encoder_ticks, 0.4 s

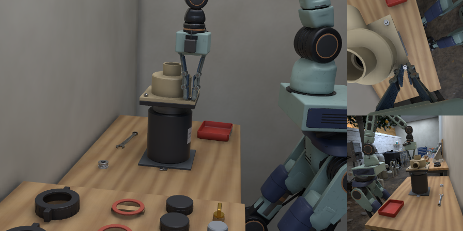R joints -13 12 -10 124 3 44 106, 403 21 248, 0 0 -100, -96 27 0, 12. Torso joints 353. Camera 507 1360 571, -4 -96 -28, -100 3 4
1902,2180,1929,3462,2081,2552,3255,12,353

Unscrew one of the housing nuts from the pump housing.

1974,2178,2006,3462,2060,2551,2708,0,353
